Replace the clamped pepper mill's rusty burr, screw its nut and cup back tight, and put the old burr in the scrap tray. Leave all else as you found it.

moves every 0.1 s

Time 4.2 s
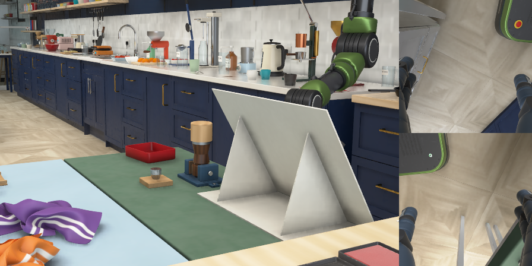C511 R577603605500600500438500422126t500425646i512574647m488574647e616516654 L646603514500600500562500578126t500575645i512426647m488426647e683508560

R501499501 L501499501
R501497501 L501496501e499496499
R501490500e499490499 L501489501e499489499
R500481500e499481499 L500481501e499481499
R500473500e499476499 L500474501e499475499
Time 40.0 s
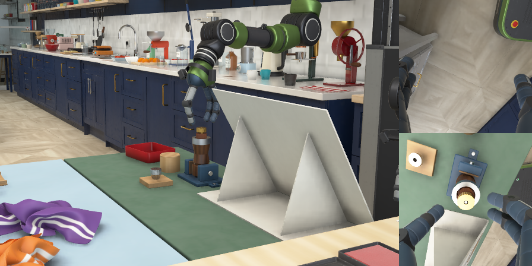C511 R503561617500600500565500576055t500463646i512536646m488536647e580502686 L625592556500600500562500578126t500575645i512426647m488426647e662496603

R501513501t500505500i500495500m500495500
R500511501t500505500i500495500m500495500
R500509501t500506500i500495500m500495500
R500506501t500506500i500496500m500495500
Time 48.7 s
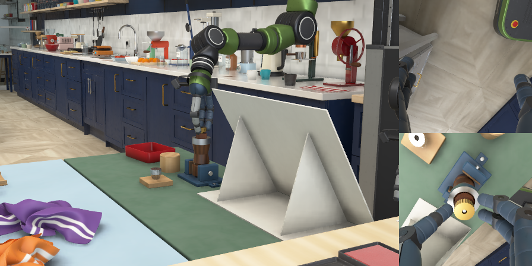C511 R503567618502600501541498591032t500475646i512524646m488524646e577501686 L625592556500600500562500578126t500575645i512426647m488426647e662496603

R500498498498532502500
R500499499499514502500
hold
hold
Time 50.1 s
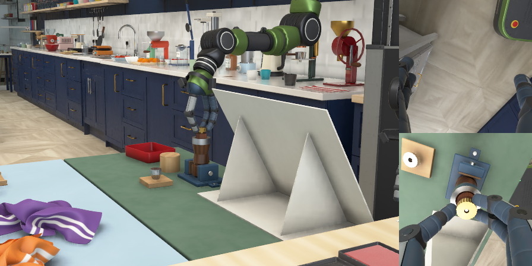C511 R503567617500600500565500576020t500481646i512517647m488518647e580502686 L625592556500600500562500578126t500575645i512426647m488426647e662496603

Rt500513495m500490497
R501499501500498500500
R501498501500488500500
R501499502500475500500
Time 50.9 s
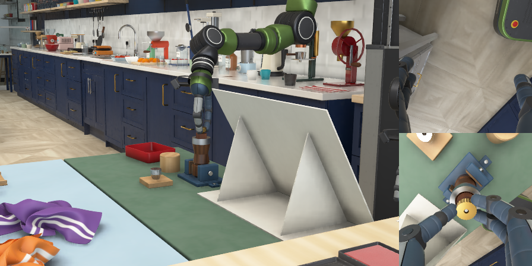C511 R503567617500600501512499599017t500482645i512515646m488516646e575500685 L625592556500600500562500578126t500575645i512426647m488426647e662496603

R500498501499427499500i500490496
R500499501499426499500m500489496
R500499501499425499500
R499498501500425499500
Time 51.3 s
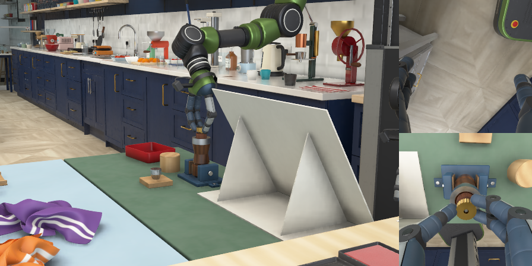C511 R503567617499600501444499583017t500482645i512515646m488516646e563494678 L625592556500600500562500578126t500575645i512426647m488426647e662496603

R499498501500426499500
R499498501501426499500
R499498501501426499500
R499498501501426499500
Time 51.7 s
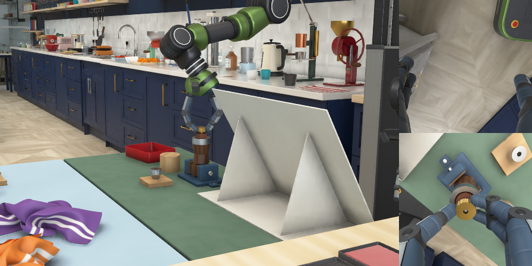C511 R503567617499600500400499504017t500481645i512515646m488516646e552484667 L625592556500600500562500578126t500575645i512426647m488426647e662496603

R499498501501426499500
R499498501501426500500
R499498501501426500500
R499498501501426500500
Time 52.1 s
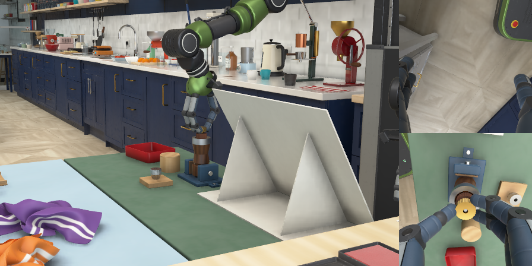C511 R503567617500600499429500429017t500481645i512515646m488515646e550478659 L625592556500600500562500578126t500575645i512426647m488426647e662496603

R499498501501426501500
R499498500500425501500
R499498500500425501500
R499498500500425501500
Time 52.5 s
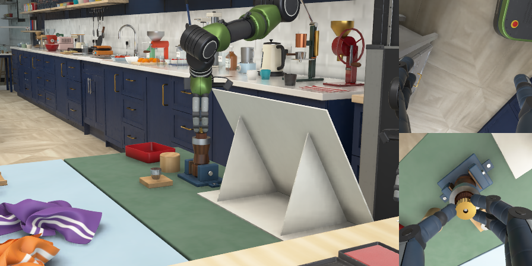C511 R503567617501600499504499400017t500481645i512515646m488515646e560485661 L625592556500600500562500578126t500575645i512426647m488426647e662496603

R500498500501426502500
R500498500500426502500
R500498500500426502500
R500498500499425502500
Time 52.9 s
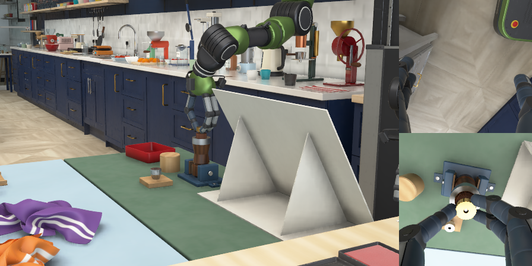C511 R503567617502600500569499428017t500481645i512515646m488516646e571495670 L625592556500600500562500578126t500575645i512426647m488426647e662496603

R500498500499425502500
R501498500499426502500
R501498500499430502500
R501498500499433502500
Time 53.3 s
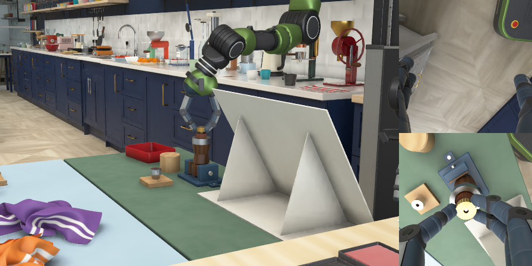C511 R503567617501600501599499513017t500482645i512515646m488516646e579500681 L625592556500600500562500578126t500575645i512426647m488426647e662496603

R500498500499449502500
hold
R500498500499487501500
hold
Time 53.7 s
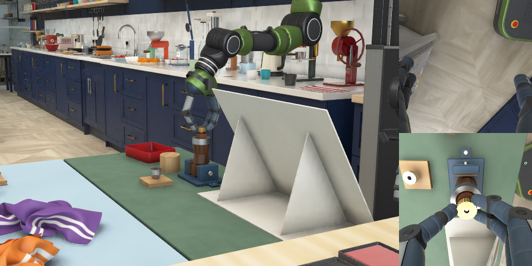C511 R503566617500600500584500555017t500482645i512516646m488517646e581502685 L625592556500600500562500578126t500575645i512426647m488426647e662496603

hold
hold
R501498501
R501498501499501500500t500511496i500493498m500492497
R501499501500503500500t500502499i500498499m500498499
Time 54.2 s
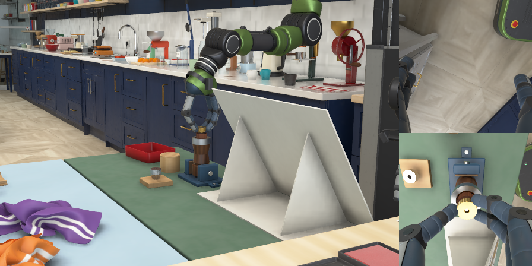C511 R502566617500600500583500555017t500482645i512517646m488517646e581502685 L625592556500600500562500578126t500575645i512426647m488426647e662496603

R501499501500507500500t500499500i500501500m500501500
R501499501500516500500t500498500i500502500m500502500
R502499501500529500500t500497500i500503500m500503500
R502499501500545499500t500495500i500505500m500505500
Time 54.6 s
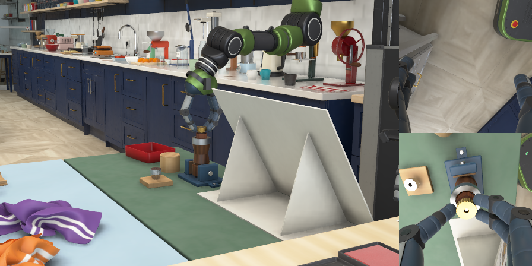C511 R503566617500600500593500537024t500479645i512519646m488520647e581501685 L625592556500600500562500578126t500575645i512426647m488426647e662496603

R501500501500558500500t500495500i500505500
R500499500500567500500t500496500
R499499500501571501500t500498500
R500498500501573501500
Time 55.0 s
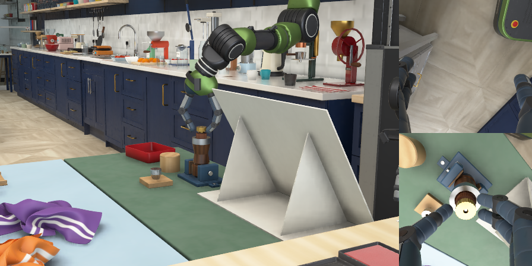C511 R503567617501600499594499465032t500474646i512524647m488524647e577499677 L625592556500600500562500578126t500575645i512426647m488426647e662496603

R500498500501573501500
R500498500501573500500
R500499501501573500500
R501499502501573499500
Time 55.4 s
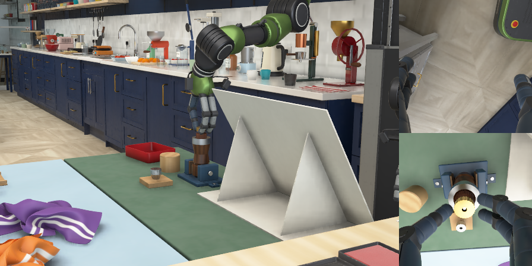C511 R502567617499600499538499408032t500474646i512524647m488524647e567491666 L625592556500600500562500578126t500575645i512426647m488426647e662496603

R501498502501574499500
R501498502501574499500
R501498502500573499500
R501498502500573498500
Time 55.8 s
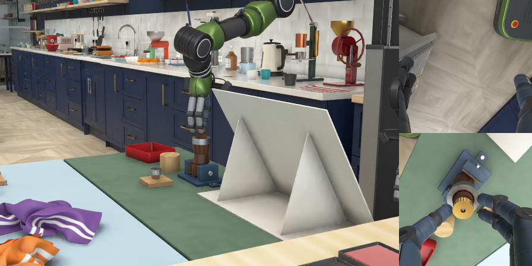C511 R502567617498600500458499409032t500474646i512524647m488524647e555481658 L625592556500600500562500578126t500575645i512426647m488426647e662496603

R502498502500573498500
R502497502500574498500
R502498502499574499500
R502498502499574499500
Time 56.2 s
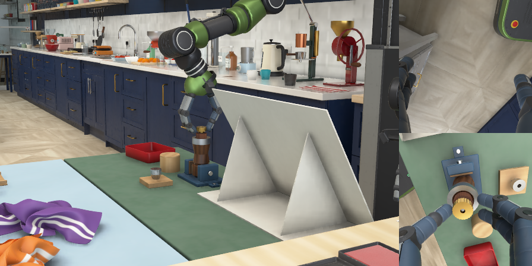C511 R502567617499600501405499469032t500474646i512524647m488524647e549478661 L625592556500600500562500578126t500575645i512426647m488426647e662496603

R502499502499573499500
R502499501498573499500
R502499501498573500500
R502499501498574500500
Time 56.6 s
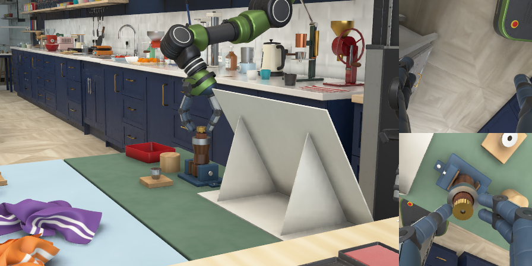C511 R502567618500600501413499548032t500474646i512524647m488524647e555488672 L625592556500600500562500578126t500575645i512426647m488426647e662496603

R503499500498574500500
R502499500498574500500
R502499500499573501500
R502498500499573501500
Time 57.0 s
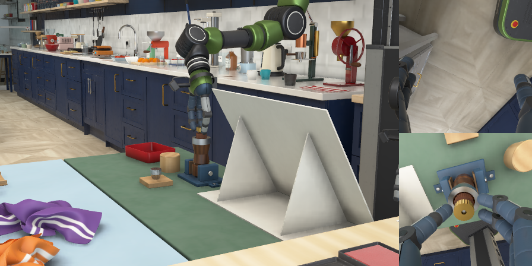C511 R502567618501600502477498597032t500474646i512524647m488524647e567497681 L625592556500600500562500578126t500575645i512426647m488426647e662496603

R502499499499573501500
R501498499498570502500
R500498499498566502500
R500498499498549503500
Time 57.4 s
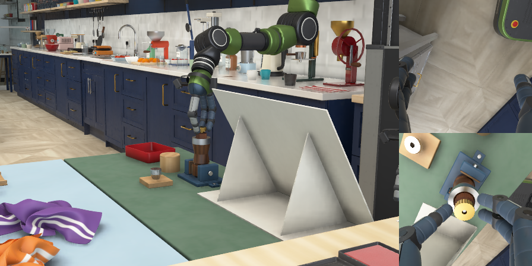C511 R503567618502600501552499586032t500474646i512524647m488524647e578501686 L625592556500600500562500578126t500575645i512426647m488426647e662496603

hold
hold
R500499500500503501500
hold
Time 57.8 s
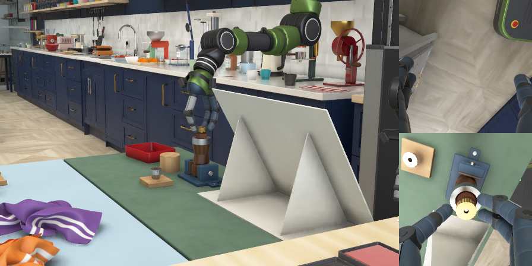C511 R503567617500600500565500576032t500474646i512524647m488524647e580502686 L625592556500600500562500578126t500575645i512426647m488426647e662496603

hold
hold
Rt500505500i500495500m500495500
hold
Rt500505500i500495500m500495500
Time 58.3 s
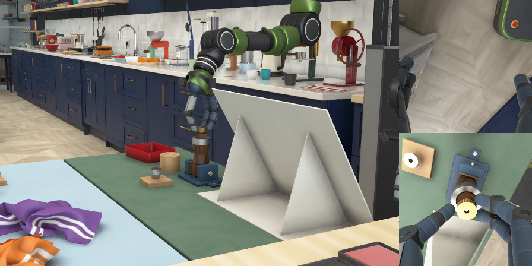C511 R502566617500600500565500576025t500478646i512520647m488520647e580502686 L625592556500600500562500578126t500575645i512426647m488426647e662496603

Rt500505500i500495500m500495500
Rt500505500i500495500m500494500
Rt500501500i500495500m500499500
Rt500505498i500497499m500496498
Rt500511495i500493497m500491496
Rt500515494i500490496m500488496
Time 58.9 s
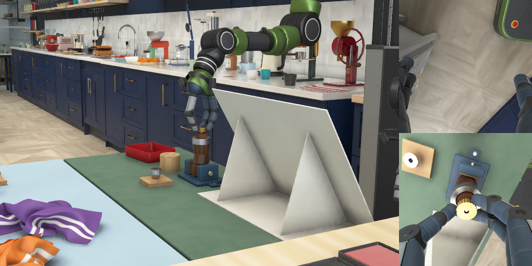C511 R502567617500600500565500576019t500481645i512516647m488518647e580502686 L625592556500600500562500578126t500575645i512426647m488426647e662496603

Rt500511496i500492497m500491497
R501499501500496500500
R502499501500486500500m500490497
R502499501500471500500
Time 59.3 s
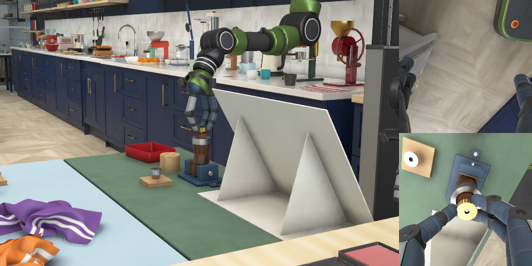C511 R502567617500600500561500579018t500482645i512516646m488518647e580502686 L625592556500600500562500578126t500575645i512426647m488426647e662496603

R501499501500454499500
R501499501500441499500t500511496m500491497
R501499501500432500500t500513495i500492497m500490497
R501499501499428500500t500515494i500491496m500489496
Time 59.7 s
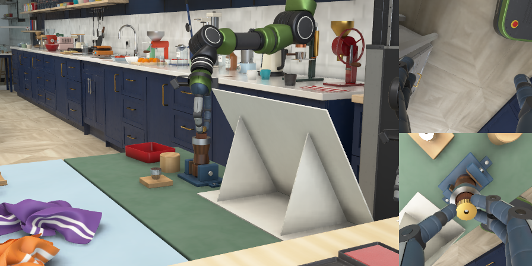C511 R503567617500600501509499600018t500481645i512515646m488517646e574500684 L625592556500600500562500578126t500575645i512426647m488426647e662496603

R501499501499426500500t500516494m500488496
R500499502499426499500
R500498502499426499500i500491497
R500498502500426499500
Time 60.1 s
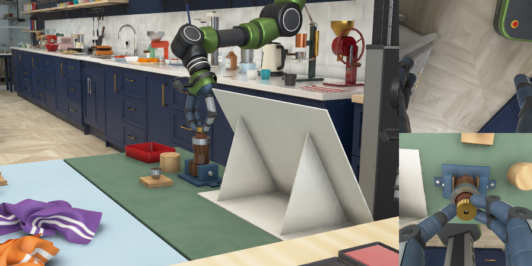C511 R503567617499600500441499580017t500482645i512515646m488517646e562493677 L625592556500600500562500578126t500575645i512426647m488426647e662496603

R500498502500426499500
R499499502501426499500
R499498502501426499500
R499498501501426499500
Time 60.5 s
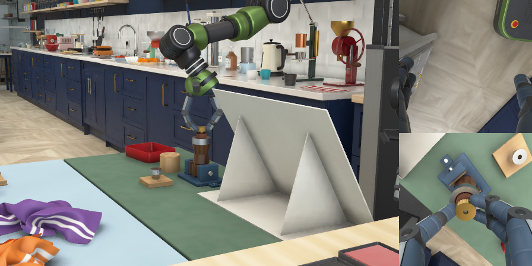C511 R503567617499600499400499500017t500481645i512514646m488516646e552483667 L625592556500600500562500578126t500575645i512426647m488426647e662496603

R499498501501426500500
R499498501501426500500
R499498501501425501500
R499498501501425501500
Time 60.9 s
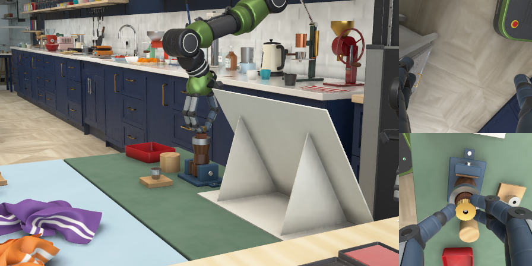C511 R503567617500600499432499427017t500481645i512514646m488516646e551478659 L625592556500600500562500578126t500575645i512426647m488426647e662496603

R499499501501426501500
R499499501501426501500
R499499500501426502500
R499499500501425502500
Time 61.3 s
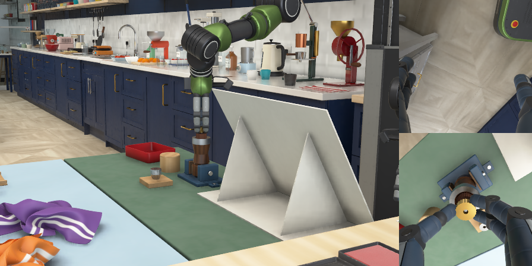C511 R503567617501600499508499400017t500481645i512514646m488516646e560486661 L625592557500600500562500578126t500575645i512426647m488426647e662496603

R499498500500425502500
R499498500500426502500
R499499500500426502500
R499499500500426502500
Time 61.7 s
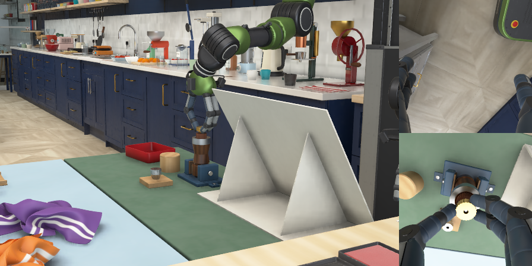C511 R503567618502600500579499439017t500481645i512515646m488516646e572495671 L625592557500600500562500578126t500575645i512426647m488426647e662496603

R500499500499425502500
R500499500499426501500
R500499500499429501500
R500499500499435502500
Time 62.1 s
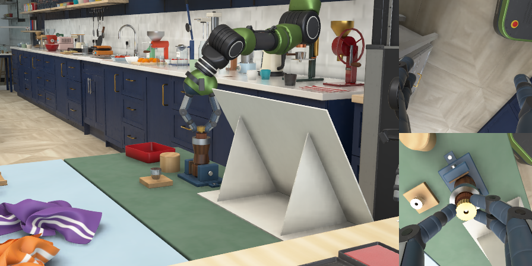C511 R503566618502600501599498517017t500481645i512515646m488516646e579500682 L625592556500600500562500578126t500575645i512426647m488426647e662496603

R500498500498453502500
hold
hold
hold
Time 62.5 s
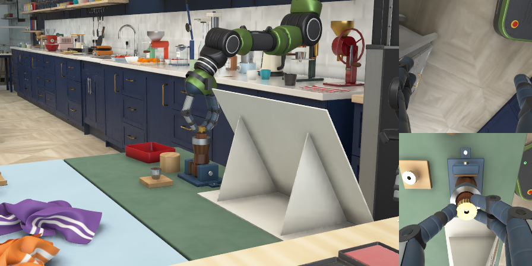C511 R502566617500600500584500555017t500482645i512515646m488517647e581502685 L625592556500600500562500578126t500575645i512426647m488426647e662496603

R501499500
hold
Rt500509497i500495498m500493498
R501499500500502500500t500501500i500499500m500499500
R501499500500508500500t500499500i500501500m500501500
R501499500500518500500t500497500i500502500m500502500
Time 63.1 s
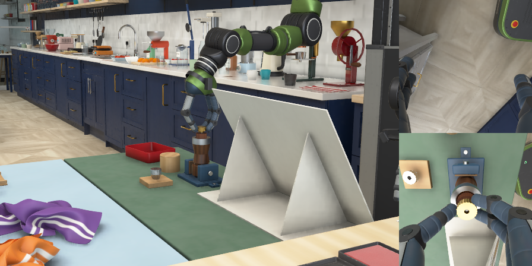C511 R502566617500600500585500553020t500481645i512516647m488519647e581502685 L625592556500600500562500578126t500575645i512426647m488426647e662496603

R502499500500532500500t500496500i500503500m500503500
R502499500500548500500t500495500i500506500m500506500
R501499501500560500500i500506500m500505500
R500499500500568501500
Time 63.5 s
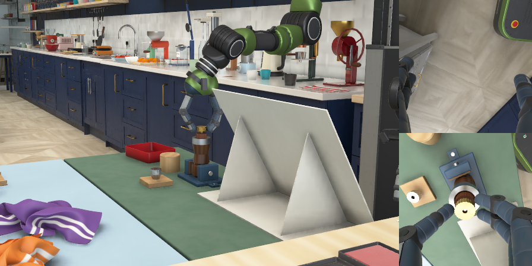C511 R503567617501600500599499510030t500476645i512522647m488523647e580501682 L625592556500600500562500578126t500575645i512426647m488426647e662496603

R499499500501572501500m500501499
R499499500501573501500
R499498500501574500500
R500498501501573500500
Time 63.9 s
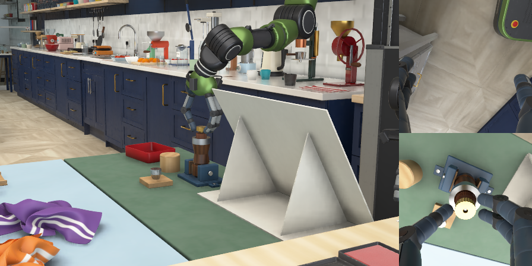C511 R503567617500600499576499435032t500475645i512524647m488524646e572495671 L625592556500600500562500578126t500575645i512426647m488426647e662496603

R501498501501573500500
R501498502501573499500
R501498502501574499500
R501498502501574498500
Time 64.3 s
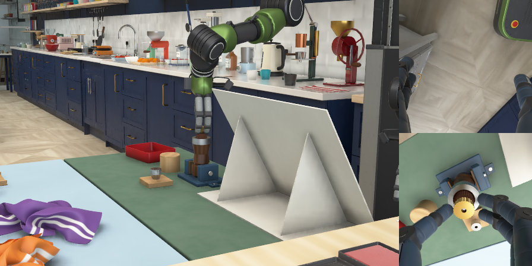C511 R503567617499600499504499400032t500475645i512524647m488524646e561486661 L625592556500600500562500578126t500575645i512426647m488426647e662496603

R501498502501573498500
R501498502500573498500
R501498503500573499500
R502498502500574499500
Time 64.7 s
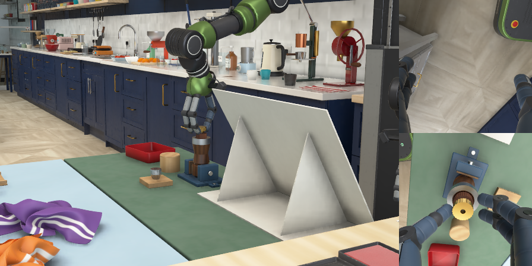C511 R502567617499600500430499429032t500475645i512524647m488524646e550477658 L625592556500600500562500578126t500575645i512426647m488426647e662496603

R502498502499574499500
R502498502499574499500
R502498502499573499500
R502499501498573499500
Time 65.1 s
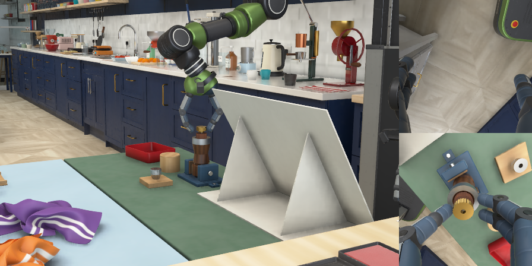C511 R502567617499600501400499504032t500475645i512524647m488524646e551483667 L625592556500600500562500578126t500575645i512426647m488426647e662497603

R502499500498573500500
R502499501498574500500
R502499500499574500500
R502499501499574500500
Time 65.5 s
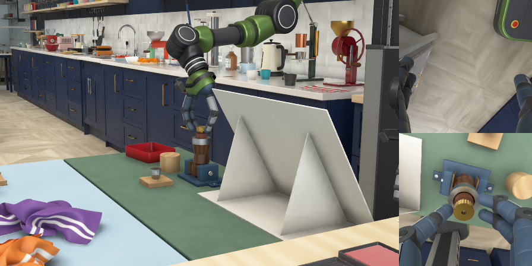C511 R502567617500600501427499569032t500475645i512524647m488524646e562493677 L625592556500600500562500578126t500575645i512426647m488426647e662496603

R502499500499573501500
R502499500498573501500
R501499500499572502500
R500498500499570502500
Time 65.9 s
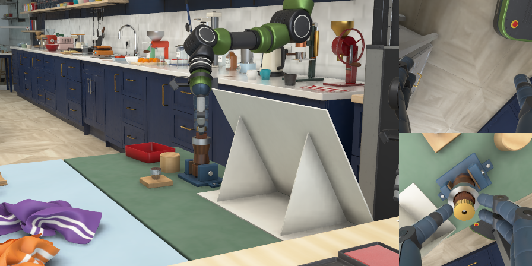C511 R503567618502600502511498599032t500475645i512524647m488524646e574500684 L625592556500600500562500578126t500575645i512426647m488426647e662496603

R500498499499563502500
R500498498498545503500
hold
hold
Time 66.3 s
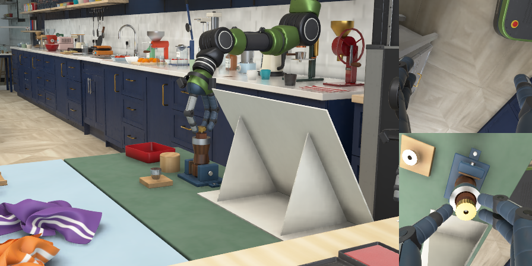C511 R503567617500600500563500577032t500475645i512524647m488524646e580502686 L625592556500600500562500578126t500575645i512426647m488426647e662496603

hold
hold
R500499501500500500500
Rt500505500i500495500m500496500
hold
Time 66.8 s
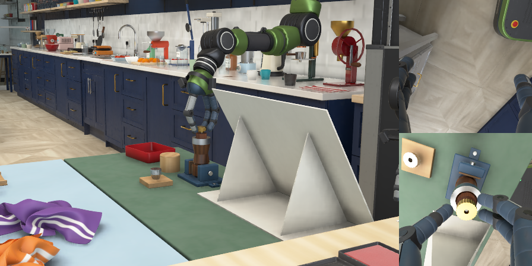C511 R503567617500600500565500576031t500476645i512523647m488524646e580502686 L625592556500600500562500578126t500575645i512426647m488426647e662496603

Rt500505500i500495500m500496500
Rt500505500i500495500m500496500
Rt500505500i500495500m500496500
Rt500499500i500495500m500496500
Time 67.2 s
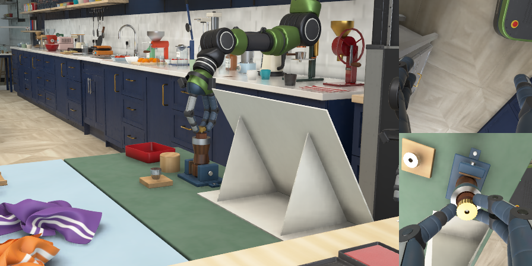C511 R502566617500600500565500576020t500481646i512517647m488519646e580502686 L625592556500600500562500578126t500575645i512426647m488426647e662496603

Rt500503499i500498499m500499500
Rt500509496i500494497m500495498
Rt500516494i500490496m500491497
Rt500517493i500488496m500489496
R501499501500494500500
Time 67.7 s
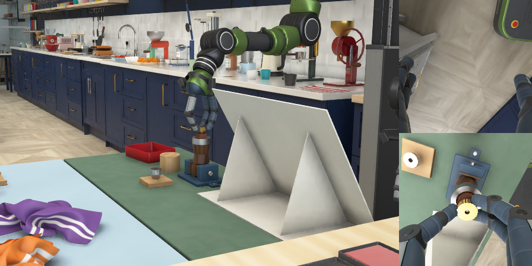C511 R502567617500600500565500576017t500483645i512516646m488518646e580502686 L625592556500600500562500578126t500575645i512426647m488426647e662496603

R502499501500484500500t500515494
R502499502500468500500
R502499502500451500500
R501499502500438500500
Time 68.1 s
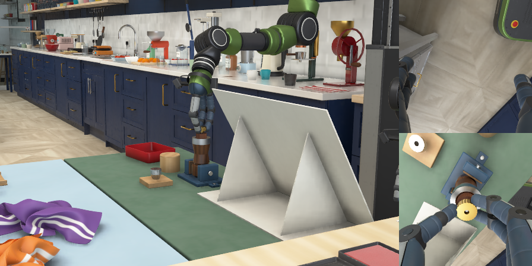C511 R503567617500600501533499594017t500482645i512516646m488517646e578501686 L625592556500600500562500578126t500575645i512426647m488426647e662496603

R501499502500431500500
R501499501499427500500
R501499501499426499500
R500499502499426499500
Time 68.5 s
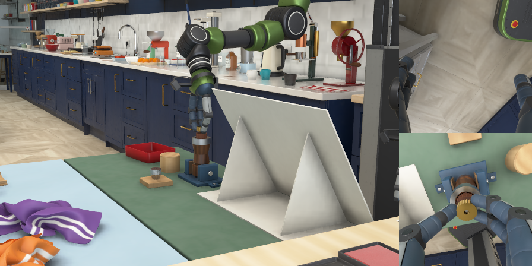C511 R503567617499600501455499589017t500482645i512515646m488517646e568497681 L625592556500600500562500578126t500575645i512426647m488426647e662496603

R500499502500426499500
R500499502500426499500
R499498502501426499500
R499498502501426499500
